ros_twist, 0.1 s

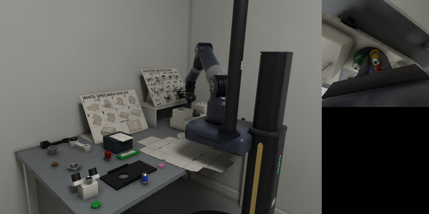R 515 -371 867, 0 0 -100, 71 -70 0, 32. Base. Camera -442 996 1265, 66 -72 -22, -74 -68 2

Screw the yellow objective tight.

twist: {linear: {x: 0.000, y: 0.000, z: 0.000}, angular: {x: 0.01, y: 0.01, z: 2.10}}
gripper: {position: 0.032}
cmd_vel: {linear: {x: 0.000, y: 0.000}, angular: {z: 0.00}}
